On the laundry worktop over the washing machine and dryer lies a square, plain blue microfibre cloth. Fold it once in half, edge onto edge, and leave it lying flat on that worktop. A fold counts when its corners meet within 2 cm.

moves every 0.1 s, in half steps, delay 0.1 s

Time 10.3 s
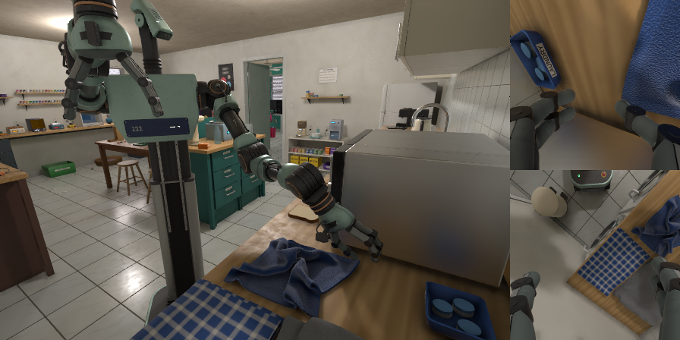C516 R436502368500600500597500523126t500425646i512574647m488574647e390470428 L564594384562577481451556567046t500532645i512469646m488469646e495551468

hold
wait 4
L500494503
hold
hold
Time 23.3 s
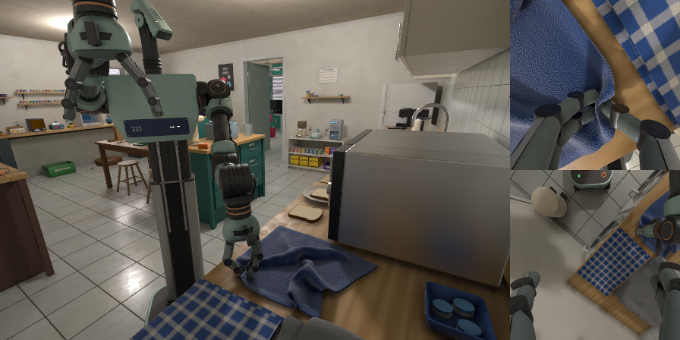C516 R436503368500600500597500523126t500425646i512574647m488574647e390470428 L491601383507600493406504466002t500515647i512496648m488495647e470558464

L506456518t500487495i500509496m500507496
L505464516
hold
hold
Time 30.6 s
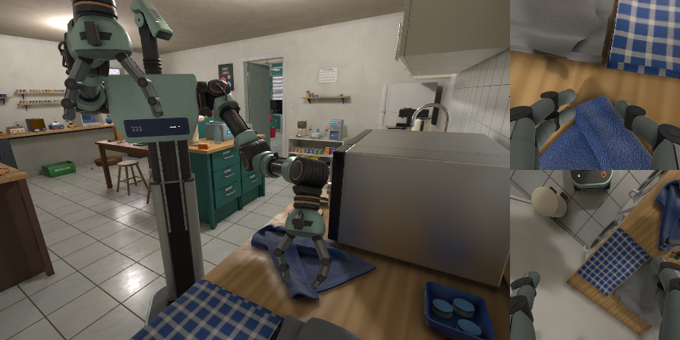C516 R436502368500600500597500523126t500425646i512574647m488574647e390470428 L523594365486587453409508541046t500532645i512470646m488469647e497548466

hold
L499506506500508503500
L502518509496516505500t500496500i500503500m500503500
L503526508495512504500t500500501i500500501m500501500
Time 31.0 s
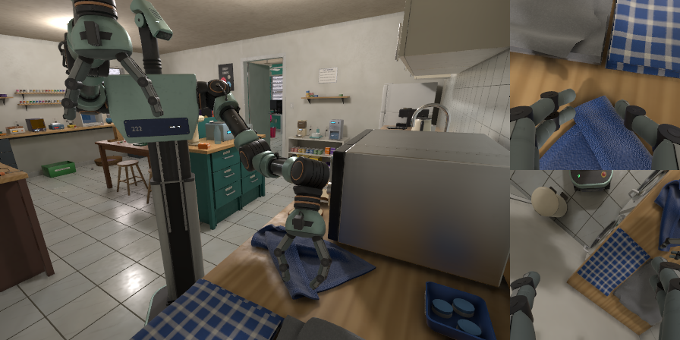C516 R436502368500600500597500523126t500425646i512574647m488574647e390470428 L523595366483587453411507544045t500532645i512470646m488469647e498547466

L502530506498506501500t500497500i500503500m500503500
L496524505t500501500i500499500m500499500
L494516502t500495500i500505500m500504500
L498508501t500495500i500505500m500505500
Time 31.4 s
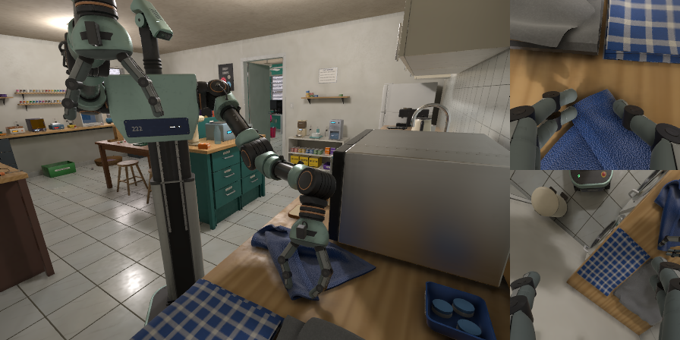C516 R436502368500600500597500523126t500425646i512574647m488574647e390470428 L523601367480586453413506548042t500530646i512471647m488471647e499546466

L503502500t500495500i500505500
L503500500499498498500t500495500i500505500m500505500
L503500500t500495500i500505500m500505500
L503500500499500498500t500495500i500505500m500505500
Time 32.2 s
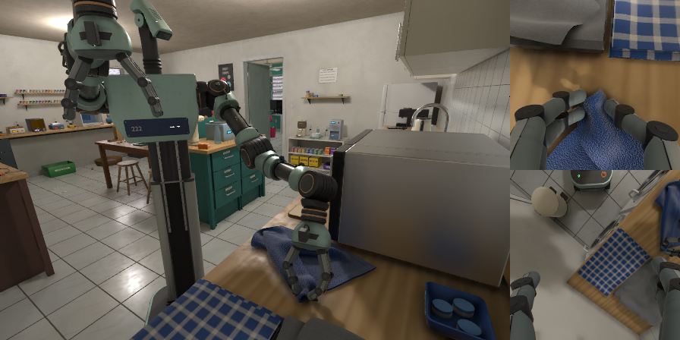C516 R436502368500600500597500523126t500425646i512574647m488574647e390470428 L525602366482586452413508548019t500518646i512483647m488482646e499545465

L503498500498500497500t500494500i500505500m500504501
L504498499498500497500t500494500i500505500m500504501
Lt500494500i500506500m500504501
L503498500499500498500t500494500i500506500m500505500
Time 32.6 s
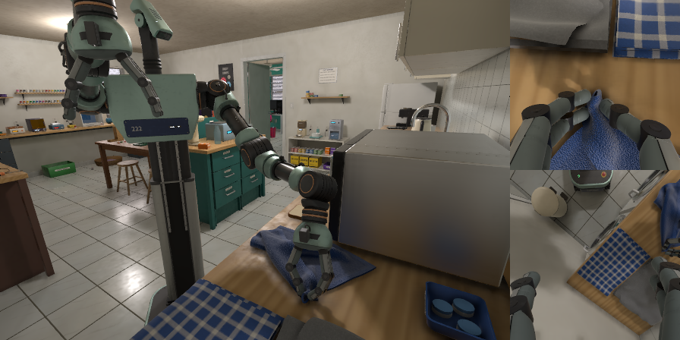C516 R436502368500600500597500523126t500425646i512574647m488574647e390470428 L526602365483585450413511548009t500513646i512488647m488487647e499545465

L504498499t500493500i500506500m500506500
L504500499t500497499i500507499m500506500
L504500499i500508499m500507499
Li500508499m500507499
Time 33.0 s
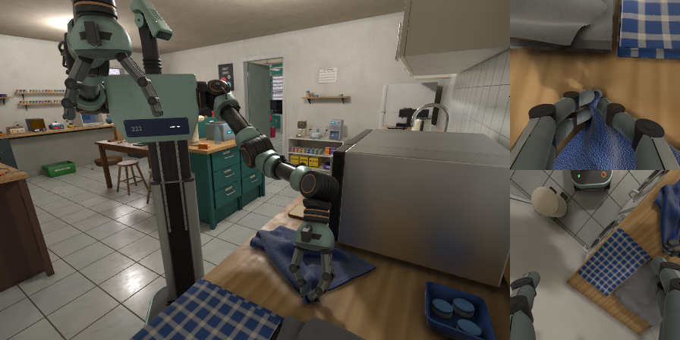C516 R436502368500600500597500523126t500425646i512574647m488574647e390470428 L528602365484585450413512548003t500512648i512492648m488490648e499544464

Lm500507499
L497500502t500494498i500504498m500503499
L497500502t500489496i500506497m500505498
Lt500486494i500509495m500508496
L497498502t500485494i500510495m500509496
L501490504
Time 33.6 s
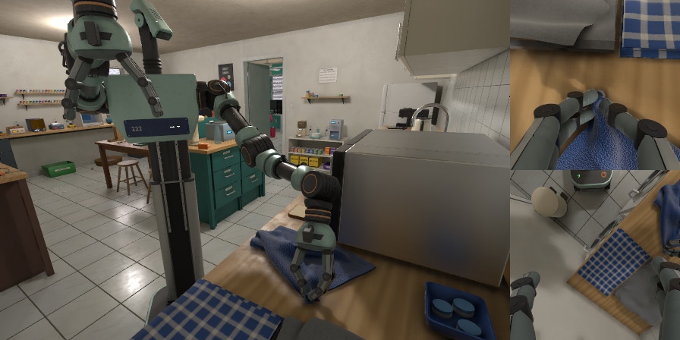C516 R436502368500600500597500523126t500425646i512574647m488574647e390470428 L528602364484585450413512548001t500513647i512495648m488493647e499544464

L506478508
L511466512
L512458513
L512460513
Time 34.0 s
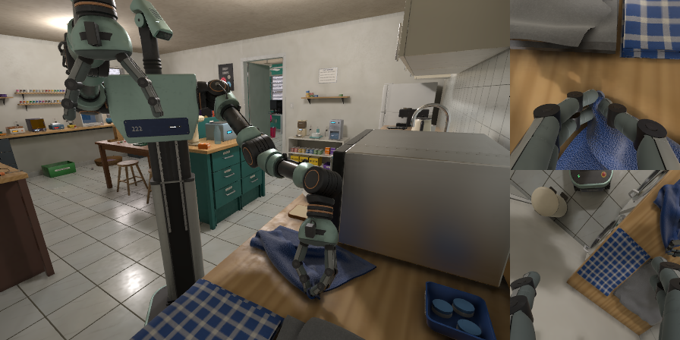C516 R436503368500600500597500523126t500425646i512574647m488574647e390470428 L531597366484585450413512548001t500512647i512495648m488493647e502544465

L507470510
L504482505
hold
hold
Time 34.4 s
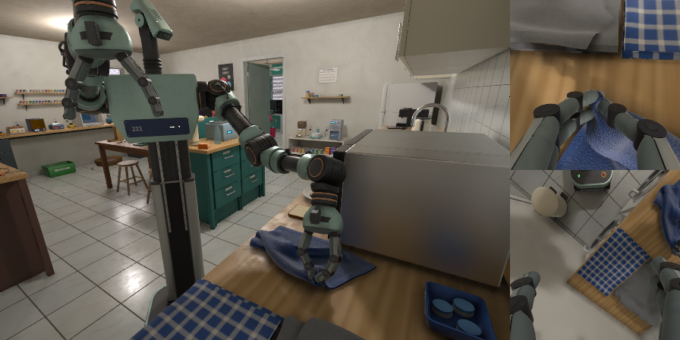C516 R436502368500600500597500523126t500425646i512574647m488574647e390470428 L533592367484585450413512548001t500512647i512495648m488493647e503543466

hold
L503488510502494496500
L510480520502486493500
L520468530506478491500
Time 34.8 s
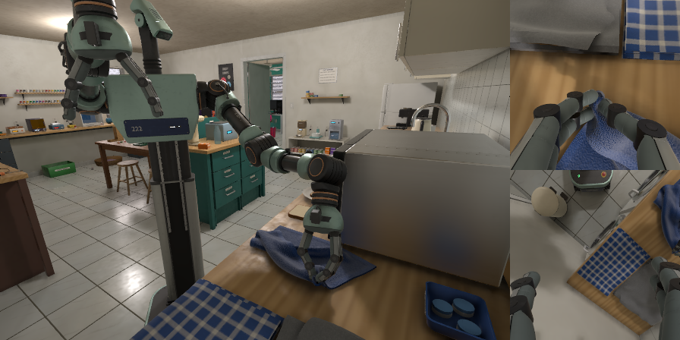C516 R436502367500600500597500523126t500425646i512574647m488574647e390470428 L533591368487586450412513545001t500512647i512495648m488493647e503545468

L527460537507472490500
L530454540508468487500
L532454543509466486500
L533458541509466486500
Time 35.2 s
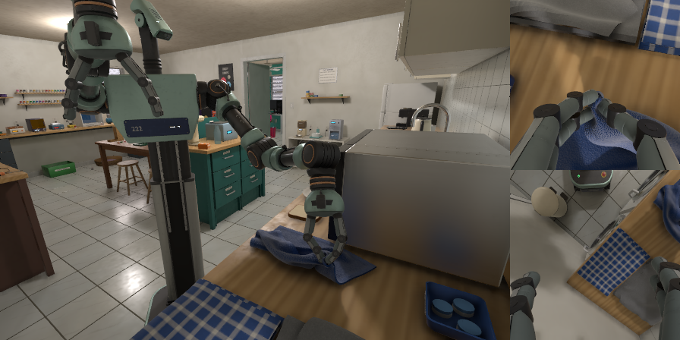C516 R436502368500600500597500523126t500425646i512574647m488574647e390470428 L539584374502588453406518529001t500512647i512495648m488492648e505548473

L535466537509466486500
L537478533509466486500
L536494525509468486500
L541514519509468486500
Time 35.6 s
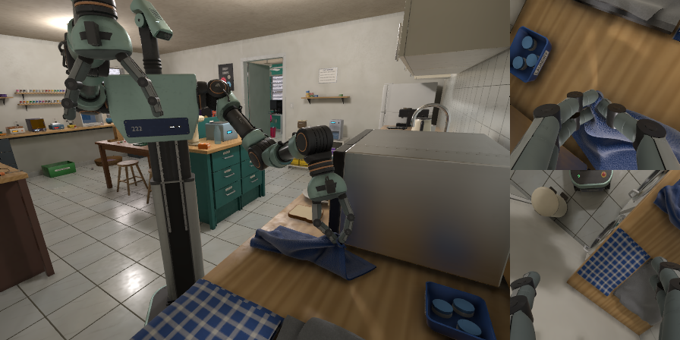C516 R436502368500600500597500523126t500425646i512574647m488574647e390470428 L549578383524590463404528504000t500511647i512495648m488492648e505549474

L546532516509466486500
L547548510509466486500
L548556504508468484500
L538548501508474487500
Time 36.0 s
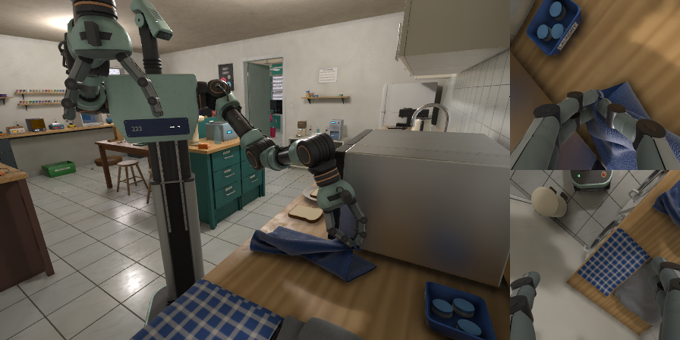C516 R436502368500600500597500523126t500425646i512574647m488574647e390470428 L560586385541589478409538483000t500511647i512495648m488492648e502547469

L527536503506482491500
L512518503501490494500
hold
hold
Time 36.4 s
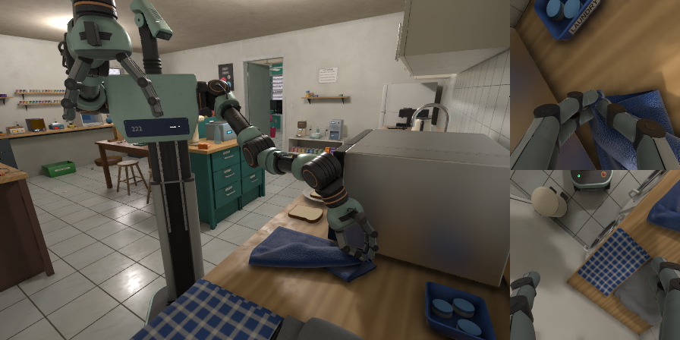C516 R436503367500600500597500523126t500425646i512574647m488574647e390470428 L566593385548587485414543474000t500511647i512495648m488492648e501545465

hold
hold
L498498501500498500500
L501498504494492499500
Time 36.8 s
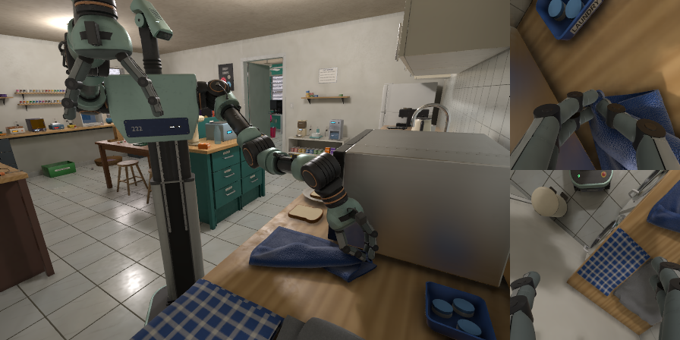C516 R436502368500600500597500523126t500425646i512574647m488574647e390470428 L566593386548586485414543474000t500511647i512495648m488492648e501544465

L504498505489484498500
L506500508485478496500
L509502508481474494500
L509502508479472495500
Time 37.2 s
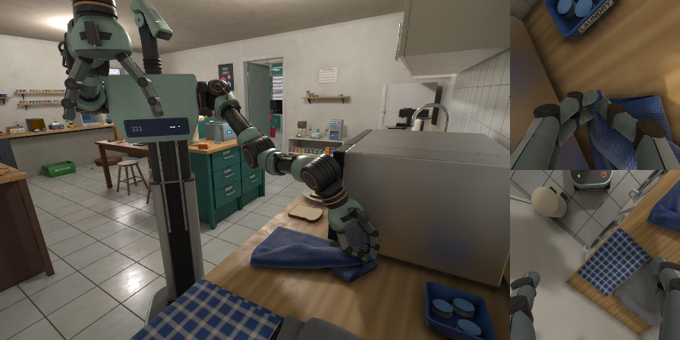C516 R436502368500600500597500523126t500425646i512574647m488574647e390470428 L567594386551584484419542459000t500511647i512495648m488492648e501546467

L509500508478470497500
L509502508478470497500
L510502507479470495500
L509500506479472495500
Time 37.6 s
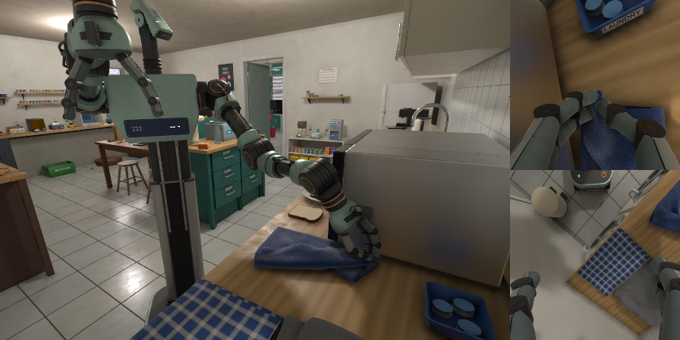C516 R436502368500600500597500523126t500425646i512574647m488574647e390470428 L570594387556581483429536439000t500511647i512495648m488492648e500548469

L508502507479472495500
L508502507479470495500
L508502507479470495500
L508502507479472495500
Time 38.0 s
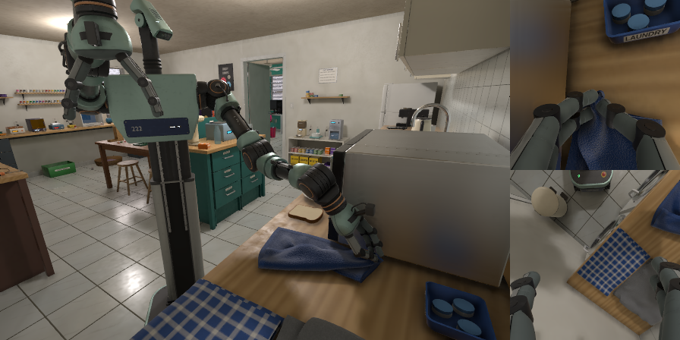C516 R436502368500600500597500523126t500425646i512574647m488574647e390470428 L573595388563576484448526419000t500510646i512495648m488492648e500549469

L506504505480474497500
L502508503478484501500
L500512500479494505500
L498516501484498505500
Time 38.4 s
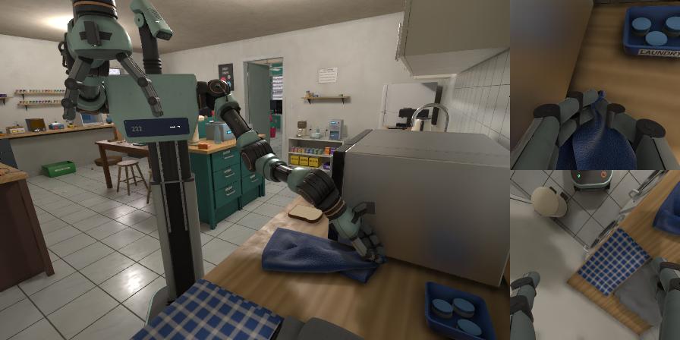C516 R436502368500600500597500523126t500425646i512574647m488574647e390470428 L574598389565574482461512409000t500510646i512495648m488492648e500551471

L498514501488498504500
L496510501
hold
hold
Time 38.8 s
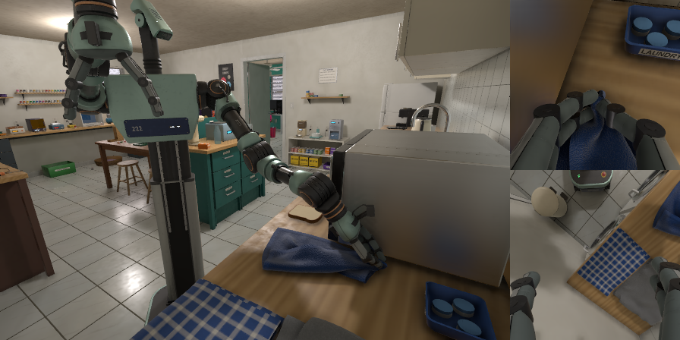C516 R436502368500600500597500523126t500425646i512574647m488574647e390470428 L574600388563574477462505408000t500510646i512495648m488493648e500551472

hold
L496500501498502501500t500489495i500509496
L496500501497502502500t500498498i500499499m500499499
L497500500492500503500t500516500i500482500m500482500
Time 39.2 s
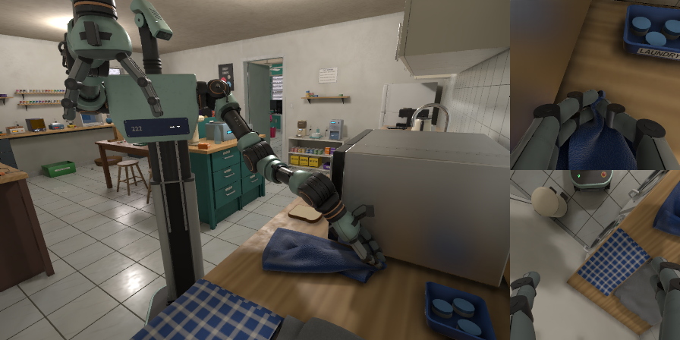C516 R436502368500600500597500523126t500425646i512574647m488574647e390470428 L574600388563574476461504408000t500510646i512495648m488492648e500551473

L496500498491500504500t500525500i500469500m500475500
L494498499491500504500t500526499i500473499m500477499
L496496498492500503500t500518499i500479499m500474498
L496496498494500502500i500490499m500478498
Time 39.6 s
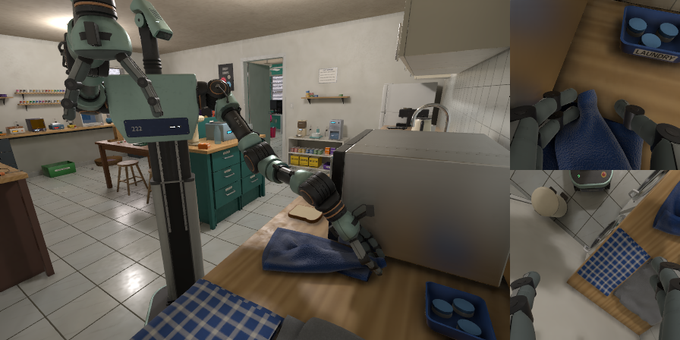C516 R436503368500600500597500523126t500425646i512574647m488574647e390470428 L573600387561574472461497408048t500535646i512469647m488471646e501552474

L497496500496500501500t500503500i500493499m500482498
L497496500496500501500i500495499m500488499
L497496500497500502500m500493500
L496496498497500502500i500497500m500497501
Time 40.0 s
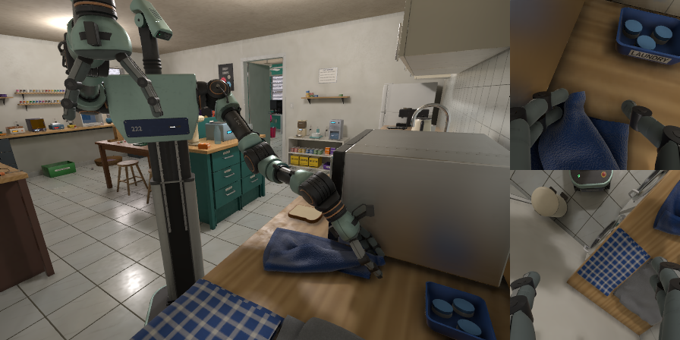C516 R436502368500600500597500523126t500425646i512574647m488574647e390470428 L573600386560574469461493408067t500540646i512460646m488452645e501552475

L496496498496500501500m500500501
L495496496i500499500m500503501
L495496496i500502500m500505501
L495498494498500501500m500507501
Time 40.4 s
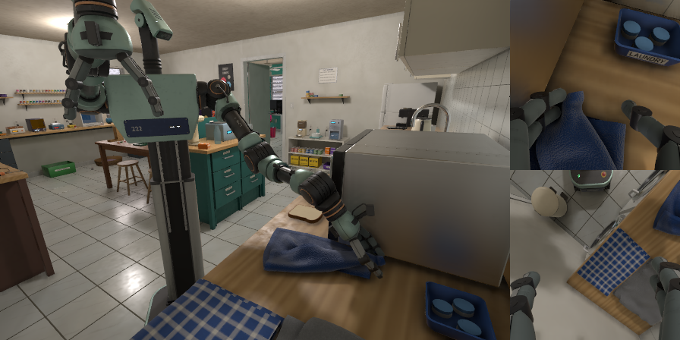C516 R436502368500600500597500523126t500425646i512574647m488574647e390470428 L573600385559574468461491408067t500540646i512459646m488453646e501552475

L495496494497500502500m500507501
L494496495m500507501
L495496496497500500500m500507501
L495496496m500506500
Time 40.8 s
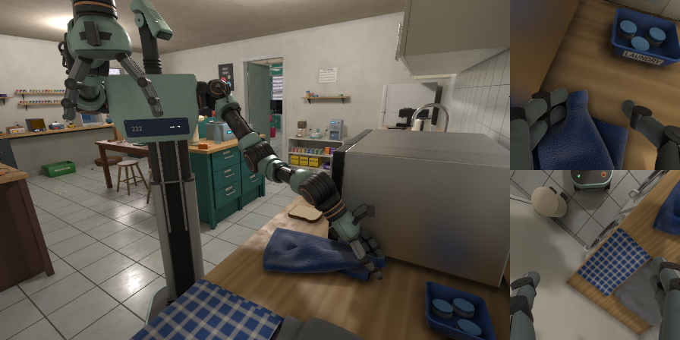C516 R436502368500600500597500523126t500425646i512574647m488574647e390470428 L572600383559574467461490408063t500540646i512460646m488459647e501552474

L495496496
L495498496498500501500m500503500
L495498496
L496496498
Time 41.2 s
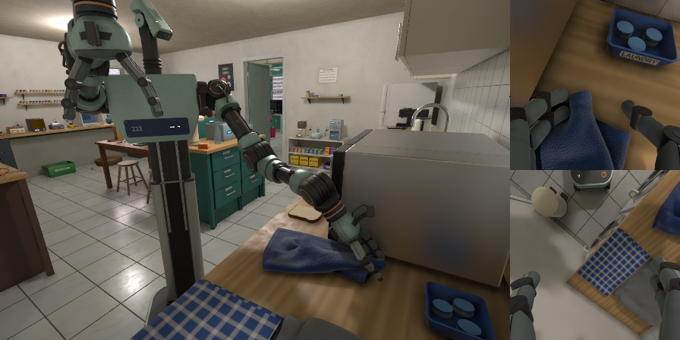C516 R436502368500600500597500523126t500425646i512574647m488574647e390470428 L572600382558574467461489408061t500540646i512461646m488463647e500551473

Lm500501500
hold
Lm500499500
Lt500496500i500504500m500505500
L494498502t500488500i500512500m500511500
L490500503502500499500t500488500i500512500
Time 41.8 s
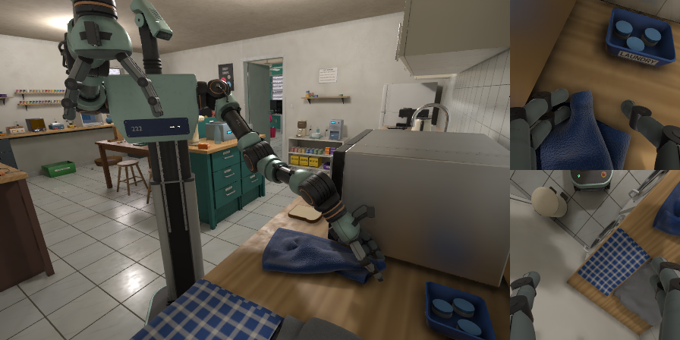C516 R436502368500600500597500523126t500425646i512574647m488574647e390470428 L571600382558574466461489408058t500538646i512462646m488464647e500551473

L487502502503502498500t500495500i500505500m500505500
L487502502505502496500t500496500i500505500m500504500
L488500501506502498500t500496499i500502500m500504499
L488500501506504498500t500498500i500503500m500502500
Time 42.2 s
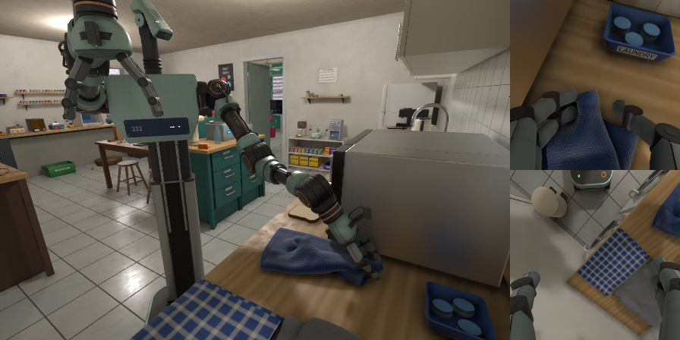C516 R436502368500600500597500523126t500425646i512574647m488574647e390470428 L569600382559574468460492409040t500529646i512472647m488472647e499552472

L488500501506504498500m500501500
L487500502505504496500
L487500502506504498500
L487500502508502497500
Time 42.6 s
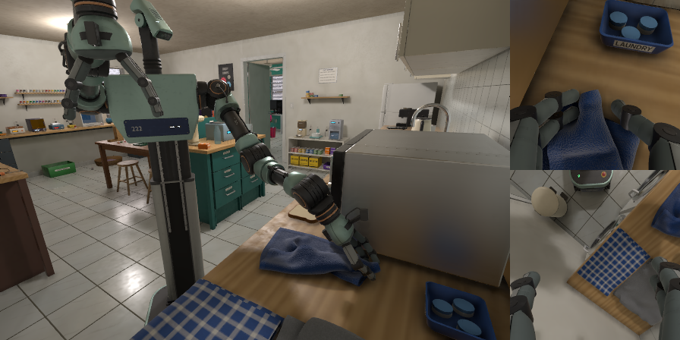C516 R436502368500600500597500523126t500425646i512574647m488574647e390470428 L567601382560574469457497410037t500528646i512474646m488474647e498553472

hold
hold
hold
hold
L495498504500514497500t500497499i500502500m500502500
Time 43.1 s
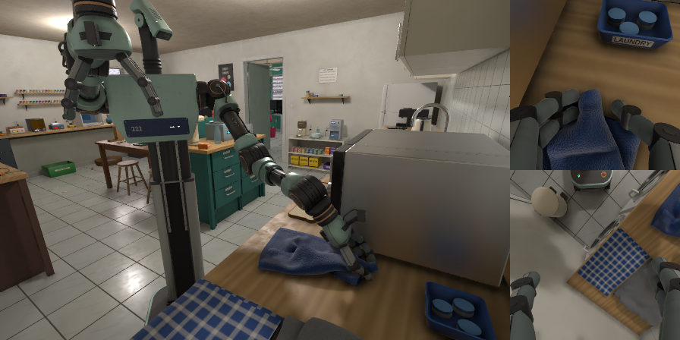C516 R436502368500600500597500523126t500425646i512574647m488574647e390470428 L566601382560574471457500410037t500528646i512474646m488474647e497553471

L492498506501526494500t500493498i500504499m500504499
L493498508501530494500t500498500i500501500m500502500
L493500508501532494500t500501500
L493498508500532493500t500503501
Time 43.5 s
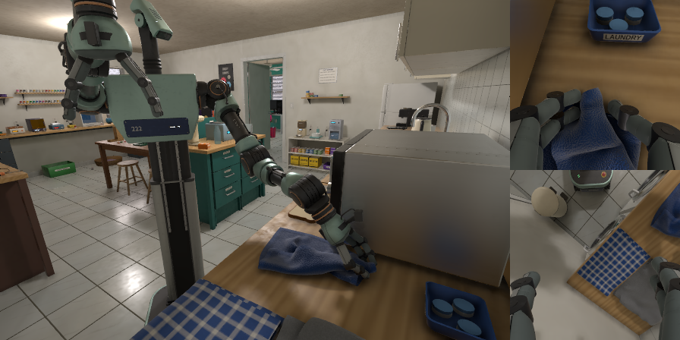C516 R436502368500600500597500523126t500425646i512574647m488574647e390470428 L565601382557573461441503419031t500524645i512476646m488475646e499557479

L492498506501530492500
L494502505506522491500m500499500
L495502504510516490500
L496504501510510490500
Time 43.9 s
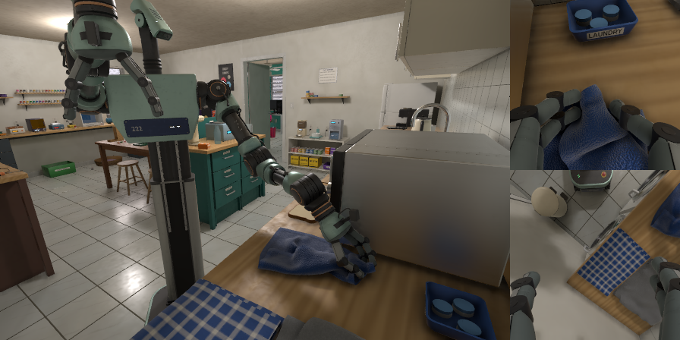C516 R436502368500600500597500523126t500425646i512574647m488574647e390470428 L564601383553570453428510432033t500526646i512476646m488476646e500559483

L496504501509508488500
Lm500498501
L497500502503502498500
hold
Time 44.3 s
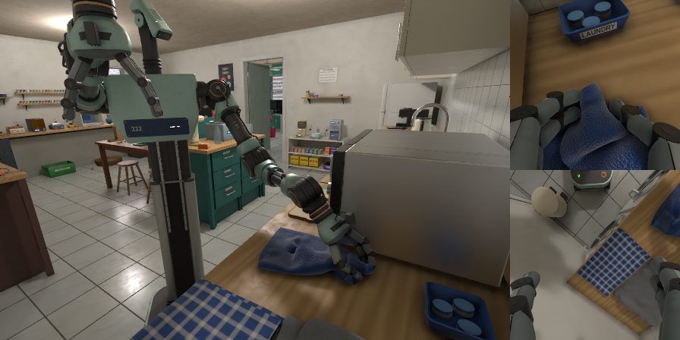C516 R436502368500600500597500523126t500425646i512574647m488574647e390470428 L564602383555570454425518436033t500526646i512476646m488475646e499559483

L500500503500500500500
Lm500499501
L497500500500498500500
L493500488500490500500
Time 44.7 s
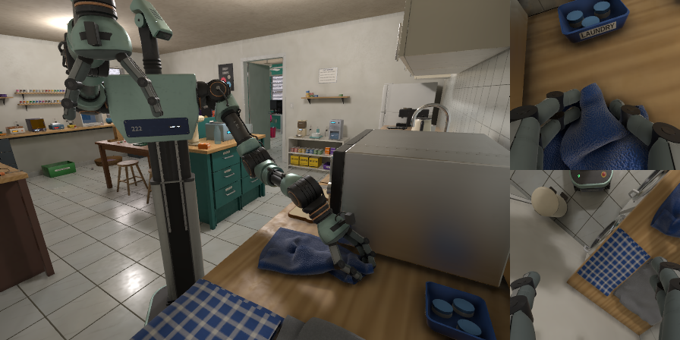C516 R436502368500600500597500523126t500425646i512574647m488574647e390470428 L563602383556570455425519436033t500526645i512475646m488475647e498559483

L488500477501482502500
L483500470502480503500
L482500469502478503500
L481500467500478503500m500502499
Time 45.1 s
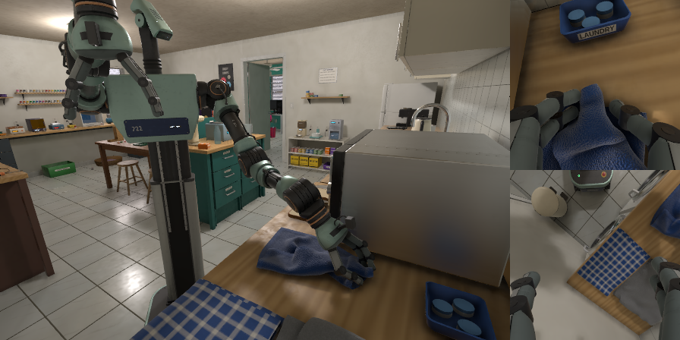C516 R436502368500600500597500523126t500425646i512574647m488574647e390470428 L562602378560571462433519429034t500525645i512475646m488473648e495557475

L483498473499480506500t500506500i500495500m500498499
L489496486492488513500t500507500
L496494498484494519500t500507500
L501492504481498521500t500503500
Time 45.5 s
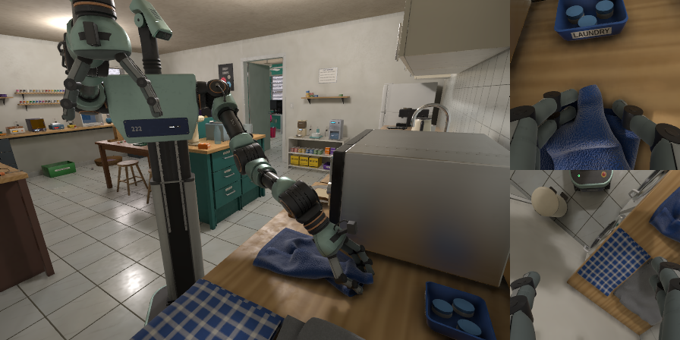C516 R436503367500600500597500523126t500425646i512574647m488574647e390470428 L559602374559574467440512421043t500530645i512472646m488470647e492551466

L501492504481500524500t500499500
L500492503482500523500t500497500i500502500m500502500
L500492503481500521500t500493499i500505499m500505499
L498492501483500520500t500499500i500501500m500501500
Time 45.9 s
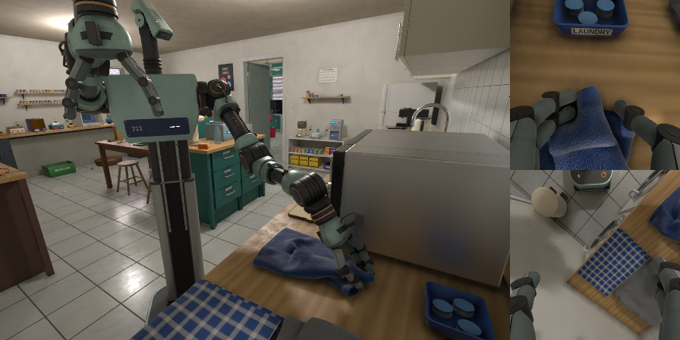C516 R436502368500600500597500523126t500425646i512574647m488574647e390470428 L559600374545577456440490421041t500529645i512472646m488470646e498552472

L498494501484500519500t500501500i500498500m500501500
L500494503491500512500
L500496503496502505500
L498498501
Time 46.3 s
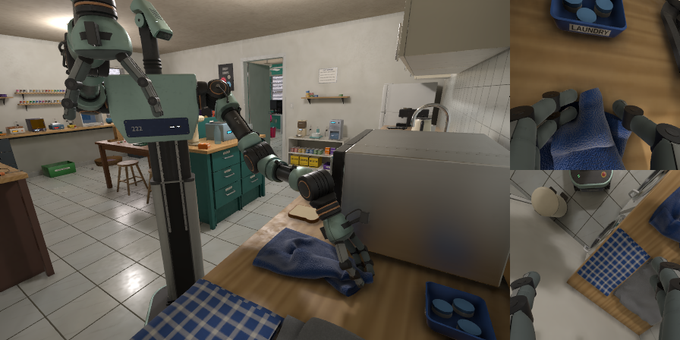C516 R436502368500600500597500523126t500425646i512574647m488574647e390470428 L560600374538578450441479422041t500530645i512471646m488471646e501552474

Lm500500501
L497498502
L495500504496508498500t500497500i500502500m500502500
L495502506495518494500t500501500i500499500m500501500
L493502508497522490500t500497500i500502500m500503500
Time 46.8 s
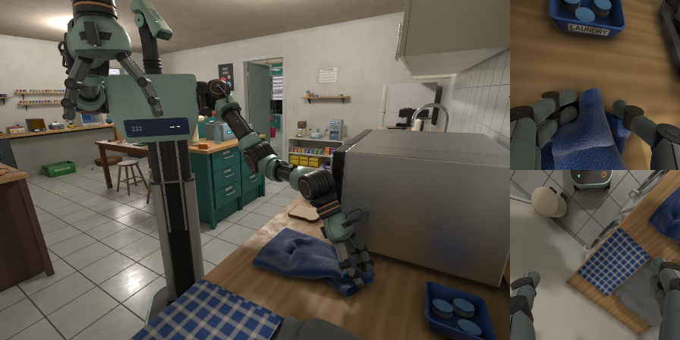C516 R436502368500600500597500523126t500425646i512574647m488574647e390470428 L559600374537577448437479425040t500529645i512471646m488472646e502553477

L492502506500522487500t500501500i500499500m500499500
L494502505502520486500t500497500i500502500m500501500
L494504505507522485500t500501500i500499500m500499500
L494504505510522483500t500497500i500502500m500502500
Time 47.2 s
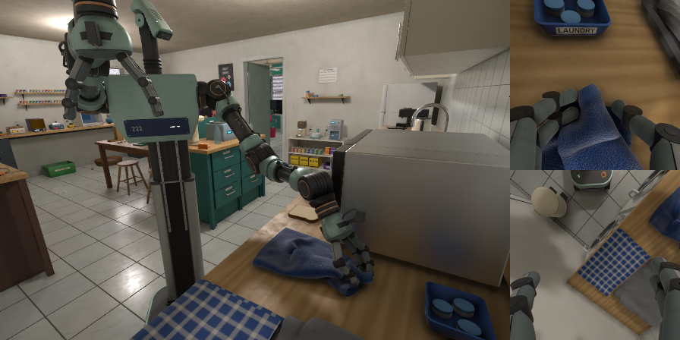C516 R436502368500600500597500523126t500425646i512574647m488574647e390470428 L558600375535574443426485434039t500528645i512471646m488473646e502555480

L492504503511520482500t500501500i500499500m500499500
L492504503513518480500t500497500i500502500m500501501
L492506503516514478500t500494499i500505499m500503500
L494506502515508477500t500493498i500506499m500504499
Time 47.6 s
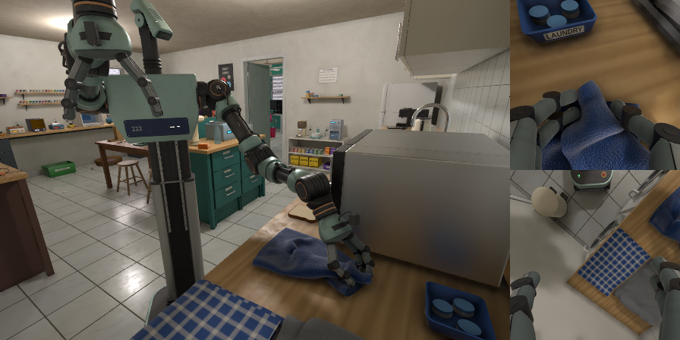C516 R436502368500600500597500523126t500425646i512574647m488574647e390470428 L557601375537574444416500446036t500527645i512472646m488475646e501556480

L493504500513504480500t500495499m500503500
L496502501508500487500t500498500i500502500
Lt500500501i500500501m500501501
L500500503500500500500t500501501
